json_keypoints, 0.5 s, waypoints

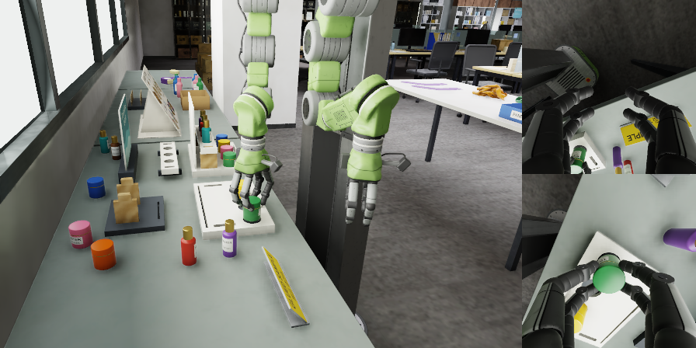R 278 134 76, 0 0 -100, 95 32 0, 27, tips 19 -21 146, 18 22 146, -18 22 146, -18 -22 146. L 144 376 130, 0 0 -100, 65 76 0, 45, tips 18 31 146, 18 -30 146, -18 -30 147, -18 31 146. Base. Camera 708 912 536, -46 -79 -39, -87 49 3
{"right": {"points": [278.4, 134.1, 196.3, 255.8, 126.8, 76.4, 300.4, 141.8, 76.3], "thumb": [18.8, -21.3, 145.9], "index": [18.4, 21.7, 146.1], "middle": [-18.4, 22.5, 146.2], "ring": [-18.4, -22.5, 146.1]}, "left": {"points": [144.1, 376.3, 249.8, 165.2, 401.2, 129.8, 123.0, 351.6, 129.8], "thumb": [18.3, 30.8, 146.4], "index": [18.4, -30.4, 146.0], "middle": [-18.4, -30.2, 146.6], "ring": [-18.4, 30.5, 146.5]}, "base": [0.0, 0.0, 0.000]}

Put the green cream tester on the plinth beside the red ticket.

{"right": {"points": [277.8, 133.9, 182.5, 262.6, 128.9, 62.5, 293.4, 139.1, 62.6], "thumb": [18.6, -14.0, 143.4], "index": [19.4, 9.7, 142.1], "middle": [-17.4, 10.5, 142.2], "ring": [-17.4, -9.5, 142.1]}, "left": {"points": [144.0, 376.3, 249.8, 165.2, 401.5, 129.8, 122.8, 351.7, 129.7], "thumb": [18.4, 30.9, 146.3], "index": [18.4, -30.6, 146.0], "middle": [-18.4, -30.0, 146.5], "ring": [-18.4, 30.7, 146.5]}, "base": [0.1, 0.0, 0.000]}
